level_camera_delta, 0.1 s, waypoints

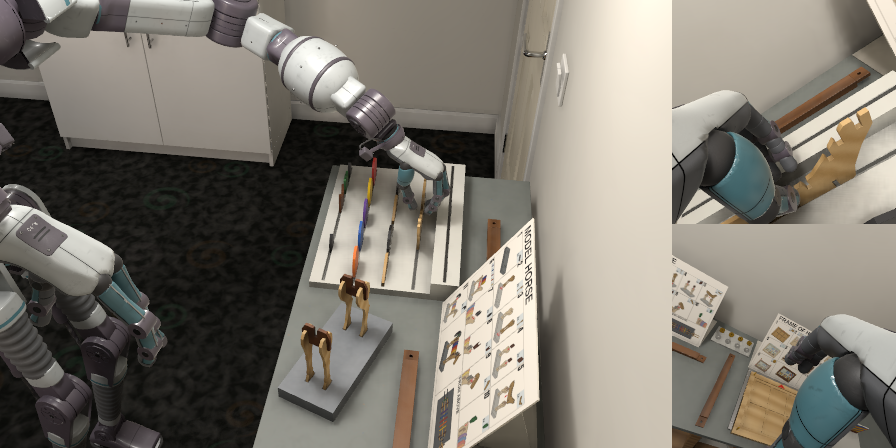R -280 619 551, 1 100 0, 95 -1 -30, 119, tips 21 -14 152, 30 130 154, 6 130 155. L 179 1074 1321, 3 100 -1, -99 3 16, 16, tips 21 -40 153, 33 -76 155, 9 -76 154. Base. Camera 1152, -1 65 76, 100 2 0

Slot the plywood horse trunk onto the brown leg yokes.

R501501500500500501500t500500500i500500500 L501520501500500500499t500500500i500499499m500499500 B500501500
